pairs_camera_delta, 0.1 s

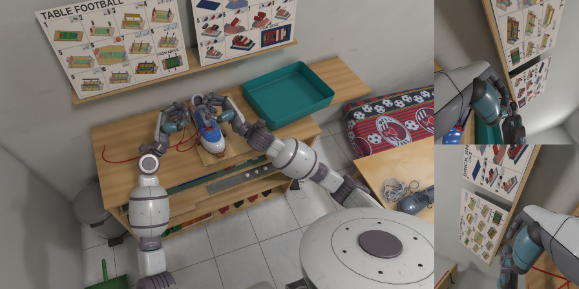R -56 -142 1012, -96 -6 -28, -10 -84 54, 6, tips 24 39 133, 26 77 135, 9 54 92. L -107 -131 1022, 88 -47 -8, 37 78 -51, 0, tips 24 -49 133, 28 -64 136, 9 -56 78. Base. Camera 1826, 0 -54 -84

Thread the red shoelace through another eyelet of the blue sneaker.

R: position x=-1 y=+1 z=+0 rotation rx=+0.1 ry=+0.0 rz=+0.0 grip=+1 thumb thumb_x=+0 thumb_y=+0 thumb_z=+0 index index_x=+0 index_y=+0 index_z=+0 middle middle_x=+0 middle_y=+0 middle_z=+1 | L: position x=+0 y=+0 z=-2 rotation rx=+0.3 ry=+0.6 rz=-0.4 grip=+1 thumb thumb_x=+1 thumb_y=-10 thumb_z=-5 index index_x=+2 index_y=+10 index_z=-6 middle middle_x=+0 middle_y=+0 middle_z=+0 | base forward=+0 left=+0 turn_left=+0.0
